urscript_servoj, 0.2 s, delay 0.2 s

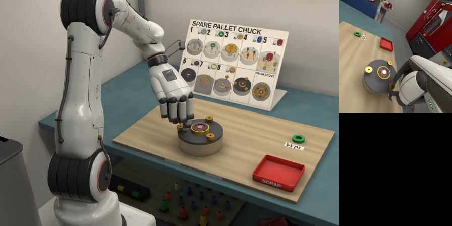R joints -16 19 102 -58 104 110, 520 21 99, 0 0 -100, -47 -88 0, 21, tips 21 37 176, 22 97 178, 9 62 105, -14 57 93, -30 55 84. Torso joints 481. Base. Camera -450 -595 776, 72 49 -49, 53 -85 -6
servoj([-0.2868, 0.3351, 1.7879, -1.0184, 1.8214, 1.9153])
rq_move(215)
set_thumb([0.021, 0.037, 0.176])
set_index([0.022, 0.097, 0.178])
set_middle([0.009, 0.062, 0.105])
set_ring([-0.014, 0.057, 0.093])
set_little([-0.030, 0.055, 0.084])
set_torso([0.481])
set_base([0.000, 0.000, 0.0000])

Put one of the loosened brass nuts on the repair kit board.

servoj([-0.2874, 0.3514, 1.7937, -1.0097, 1.8006, 1.9338])
set_index([0.021, 0.097, 0.178])
set_middle([0.009, 0.062, 0.106])
set_ring([-0.014, 0.057, 0.094])
